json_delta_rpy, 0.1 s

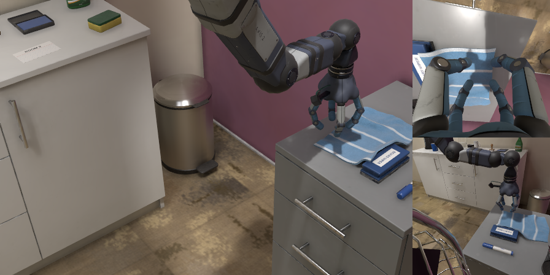R 450 90 751, 0 0 -100, 60 80 0, 54, tips 0 -35 146, 35 0 147, 0 35 147, -35 0 147. Base. Camera -507 -713 1615, 46 66 -59, 80 -60 -5

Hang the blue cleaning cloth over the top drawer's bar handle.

{}
